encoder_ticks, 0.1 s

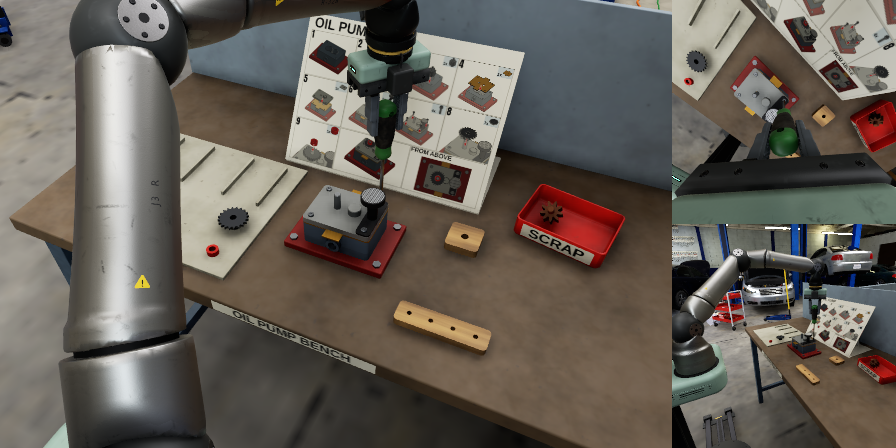R joints -37 50 -64 77 45 79 106, 637 29 244, 0 1 -100, 75 -66 0, 33. Torso joints 587. Camera -47 -217 741, 64 31 -70, 43 -90 -1
1623,2618,1324,2922,2558,2951,3255,33,587

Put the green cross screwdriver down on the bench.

1620,2621,1317,2916,2557,2956,3281,1,587
